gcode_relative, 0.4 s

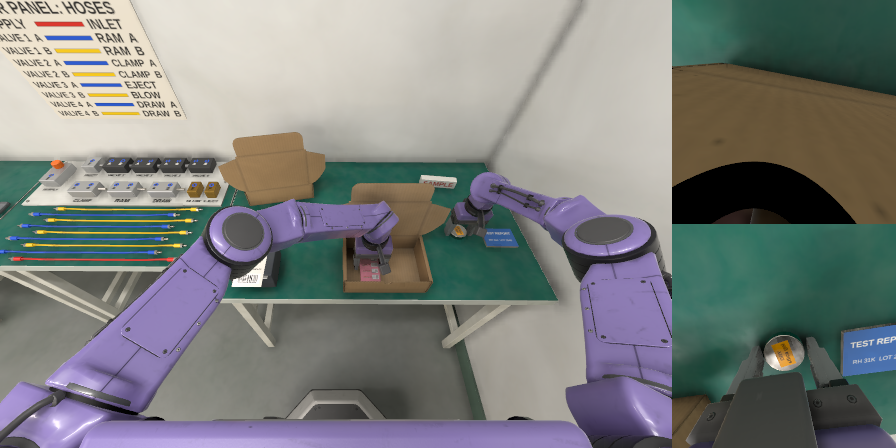R 634 -403 15, 8 0 -100, -1 -100 -1, 62. L 508 -101 16, 0 0 -100, -1 -100 0, 69. Base. Head 0 52. Camera 125 0 699, 62 0 -79, 0 -100 0

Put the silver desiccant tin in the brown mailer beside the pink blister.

T1 G91 G1 X0.0 Y-0.1 Z-0.3 A-0.4 B0.1 C0.0 S56.2
T2 G91 G1 X-0.7 Y-0.1 Z-0.3
